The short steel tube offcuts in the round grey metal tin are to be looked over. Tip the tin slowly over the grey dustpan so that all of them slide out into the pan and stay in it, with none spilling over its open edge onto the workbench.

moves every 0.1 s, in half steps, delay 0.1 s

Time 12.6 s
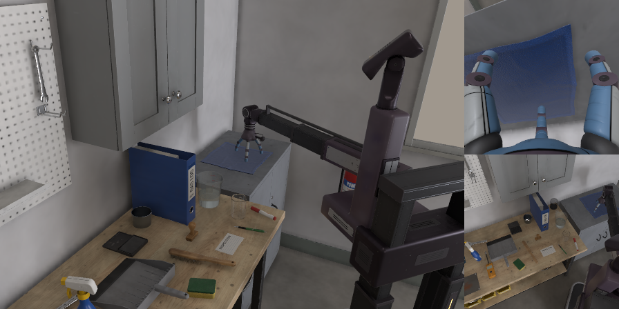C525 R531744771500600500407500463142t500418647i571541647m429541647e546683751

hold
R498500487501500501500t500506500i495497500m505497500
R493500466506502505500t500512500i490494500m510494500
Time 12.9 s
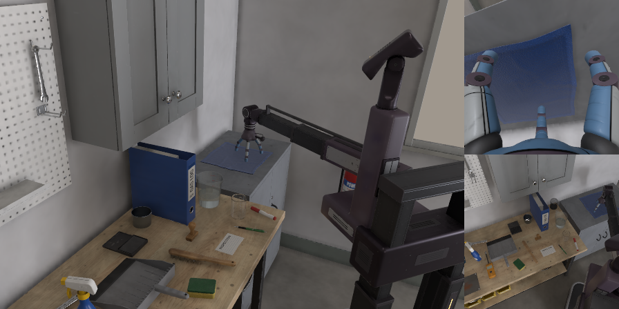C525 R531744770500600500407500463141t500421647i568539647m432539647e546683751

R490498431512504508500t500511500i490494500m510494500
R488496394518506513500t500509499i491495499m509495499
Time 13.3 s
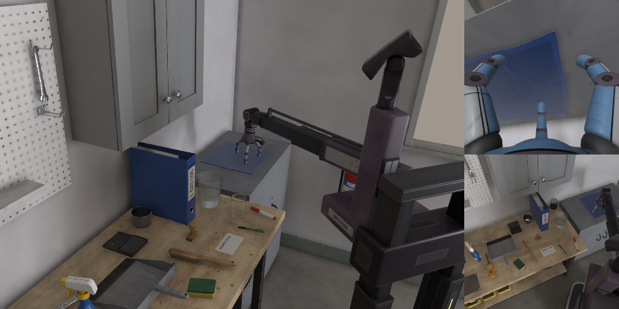C525 R529744754493599510406497466114t500434647i556532647m444532647e549683733

R526490340522498517500t500506500i490494500m510494500
R545490343522494514500t500507500i490494500m510494500
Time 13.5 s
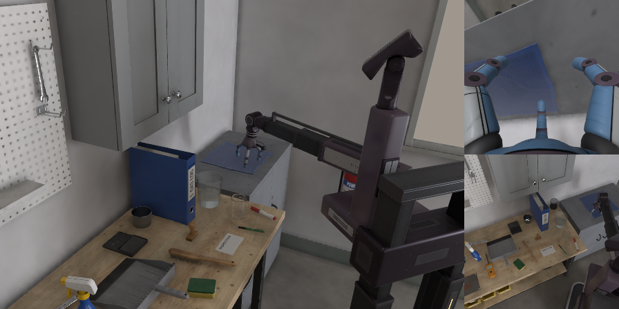C525 R531743741488598516407494465102t500437647i549529647m451529647e554683717

R559488346519488515500t500508500i490494500m510494500
R566488349519482515500t500508500i490494500m510494500
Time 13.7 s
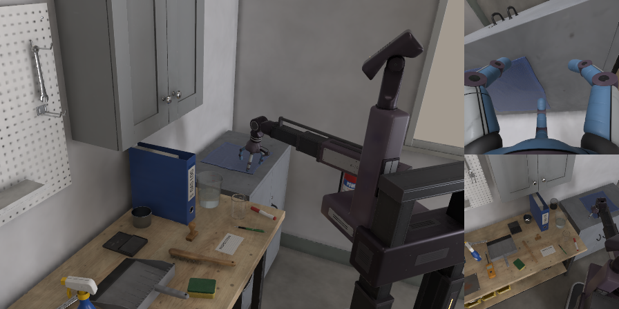C525 R534742732485597520407493463093t500441647i545526647m455526647e561683702

R548482352524478519500t500508500i490494500m510494500
R511472354529476524500t500508500i490494500m510494500
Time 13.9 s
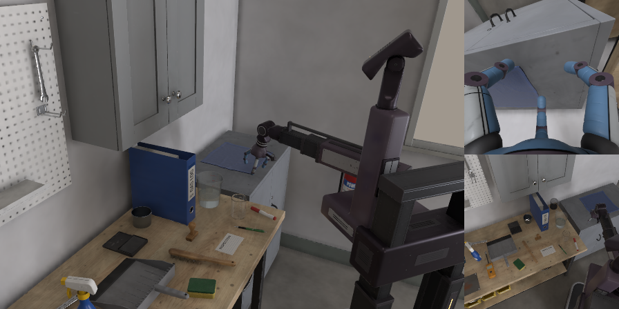C525 R539741720479595525410492457081t500446647i539523647m461523647e570683687

R469460359535480529500t500509500i489494500m511494500
R433452366536482532500t500510500i495497500m505497500
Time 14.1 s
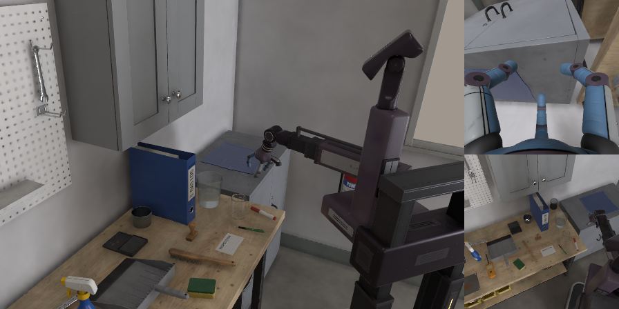C525 R538738708470590532414489450069t500451647i534519647m466519647e575683673

R413450373533486532500t500512500i495497500m505497500
R405450376530488530500t500512500
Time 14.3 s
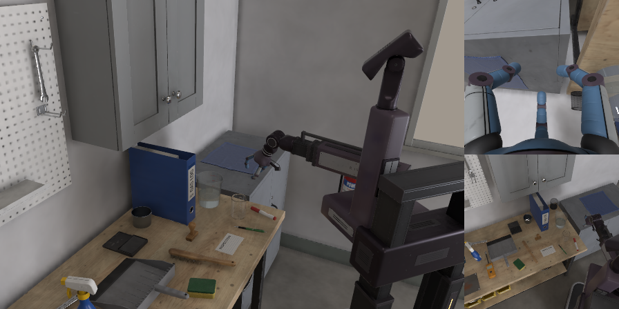C525 R531734698461583539417487446060t500457647i531518647m469518647e576683660

R406454374525490526500t500504499i493496498m507496498
R410460370522492523500t500514496i480488492m520488492
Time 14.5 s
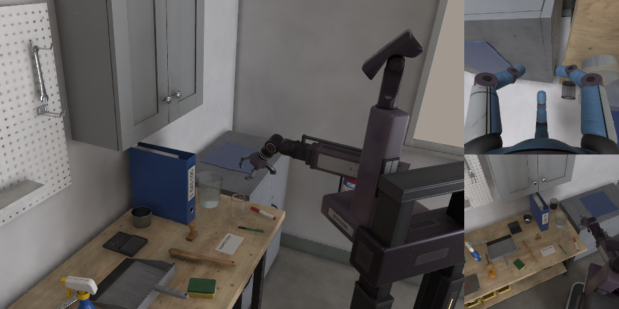C525 R521729685453575546420485442049t500463646i527515646m473515646e573683649

R418466364516492518500t500502500i499499500m501499500
R426476358512492514500t500512498i490495497m510495497
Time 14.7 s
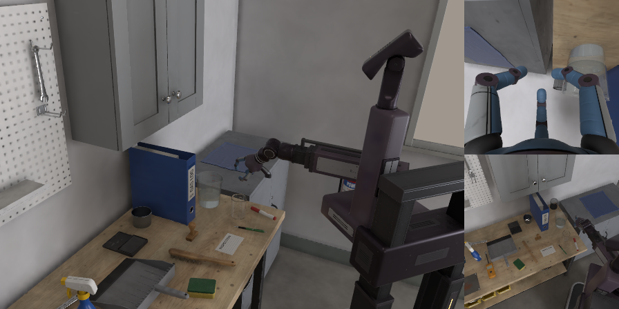C525 R514726674448571548422484439035t500469645i520511644m480511644e570683639

R435484352506490508500t500497502i511506504m489506504
R440492349503490503500i508505502m492505502
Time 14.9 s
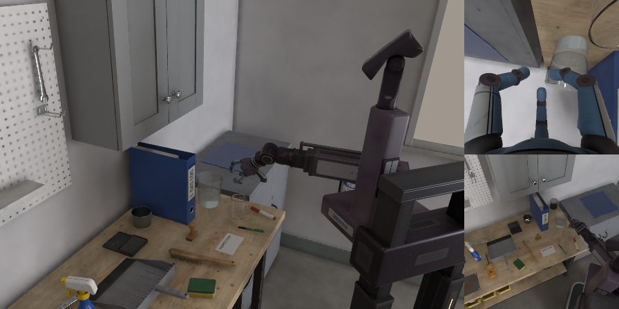C525 R509725662445568548424484437037t500471646i522512645m478513645e567683629

R444498347500490500500
R444502347500490497500
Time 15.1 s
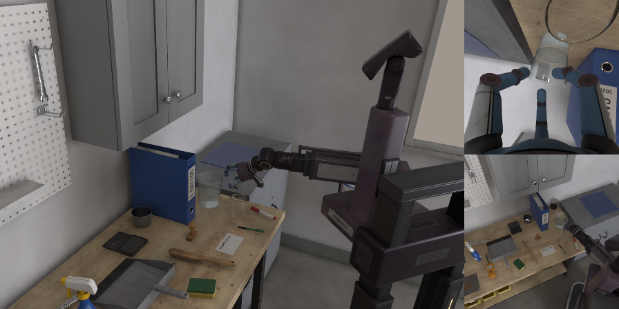C525 R505725653445568548425484436047t500468646i527516646m473516646e564683620

R440508349497488494500
R435512352495486493500
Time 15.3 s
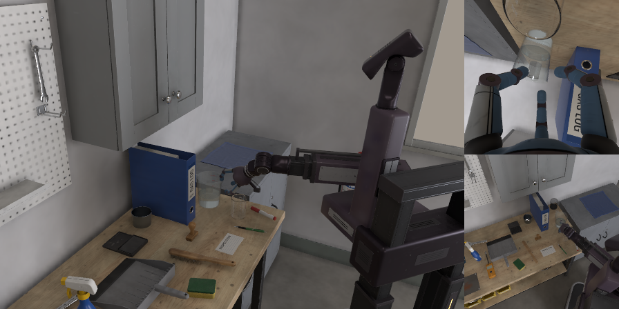C525 R501725640444569546427485434049t500467647i528516646m472516646e560682611

R424516358494486492500
R414518365492484490500
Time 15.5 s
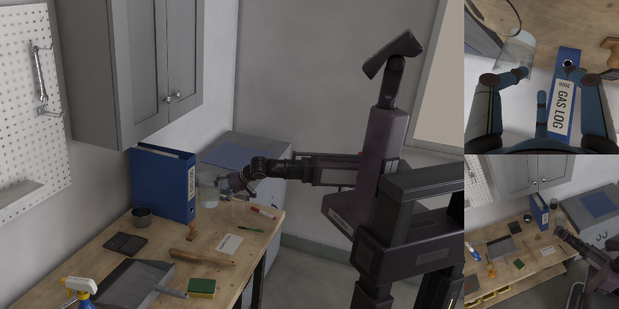C525 R495726628444571543429486431050t500467647i528516646m472516646e554682603

R398520378492484490500
R381520393492484488500
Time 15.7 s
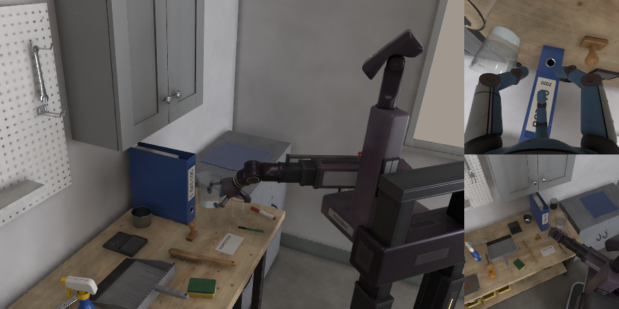C525 R487728618444573539432486428050t500467647i528516646m472516646e546683596

R367520412492486488500
R355520431492488488500
